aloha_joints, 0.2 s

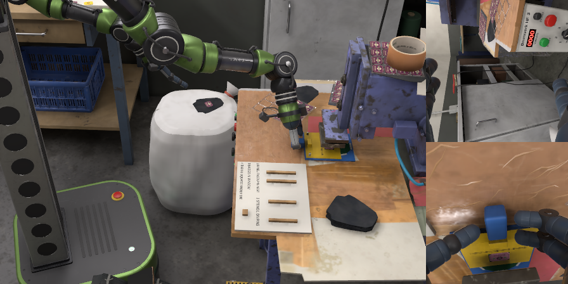R joints 3 28 45 -41 -75 -56, 648 -319 18, 28 -3 -96, 33 94 7, 34, tips 0 -26 129, 12 25 131, -12 25 131. L joints -32 -25 104 -9 -48 17, 432 48 90, 89 -32 -31, -29 10 -95, 126, tips 0 75 145, 12 -74 147, -12 -74 147. Torso joints 693. Base. Camera 45 -1465 1110, 22 73 -65, 95 -30 -1
[-0.562, -0.440, 1.818, -0.151, -0.835, 0.288, 1.00, 0.000, 0.075, 0.145, 0.012, -0.074, 0.147, -0.012, -0.074, 0.147, 0.048, 0.489, 0.792, -0.707, -1.307, -0.973, 0.27, 0.000, -0.026, 0.129, 0.012, 0.025, 0.131, -0.012, 0.025, 0.131, 0.693, 0.000, 0.000, 0.000]

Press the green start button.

[-0.554, -0.329, 1.646, -0.152, -0.774, 0.289, 1.00, 0.000, 0.075, 0.145, 0.012, -0.074, 0.147, -0.012, -0.074, 0.147, 0.034, 0.330, 1.142, -0.683, -1.462, -1.088, 0.52, 0.000, -0.043, 0.145, 0.012, 0.044, 0.147, -0.012, 0.044, 0.147, 0.692, 0.000, 0.000, 0.000]
